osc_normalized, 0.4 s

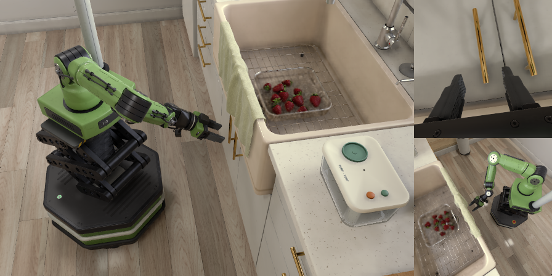R 455 251 606, 60 56 -57, -69 73 0, 56. Camera 1032 -670 1779, -38 55 -74, 82 57 1

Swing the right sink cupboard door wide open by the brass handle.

[0.138, 0.131, -0.177, 0.000, 0.000, 0.000, -0.19]
